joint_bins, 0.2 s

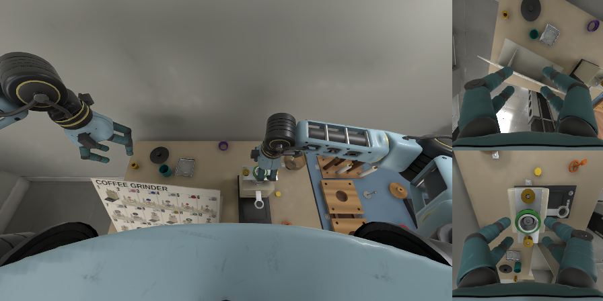R joints 57 47 -83 127 -119 90 79, 336 -126 987, 1 -1 -100, -100 0 -1, 50, tips 19 -33 131, 19 33 131, -19 33 131, -19 -33 131. L joints 98 88 -95 137 -88 92 -21, 332 298 1125, 0 0 -100, 35 -94 0, 44, tips 19 30 131, 19 -30 131, -19 -31 131, -19 30 131. Torso joints 844. Base. Head 0 62. Camera 117 1 1525, 47 0 -88, 0 -100 0

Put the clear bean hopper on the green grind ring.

129 130 130 129 130 129 127 154 128 119 128 128 138 128 128 137 128 128 119 128 128 128 128 128 128 128 128 102 128 128 128 128 128 128 128 128 128 128 128 128 128 128 128 128 128 128
